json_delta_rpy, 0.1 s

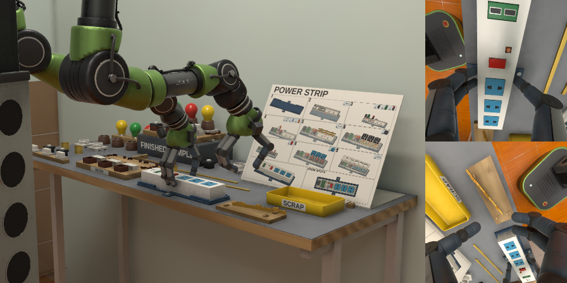R 405 -361 102, 0 0 -100, -76 65 0, 47, tips 0 -33 129, 12 31 131, -12 31 131. L 501 -146 40, 0 0 -100, 94 -35 0, 58, tips 0 38 146, 12 -37 147, -12 -38 147. Base. Camera -957 -877 444, 90 40 -18, 40 -92 0

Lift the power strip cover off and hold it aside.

{"left": {"position": {"x": 0.1, "y": 0.1, "z": 1.0}, "grip": 0.32, "thumb": {"thumb_x": 0.0, "thumb_y": -1.6, "thumb_z": 0.0}, "index": {"index_x": 0.0, "index_y": -1.5, "index_z": -0.5}, "middle": {"middle_x": 0.0, "middle_y": -1.2, "middle_z": -0.5}}}
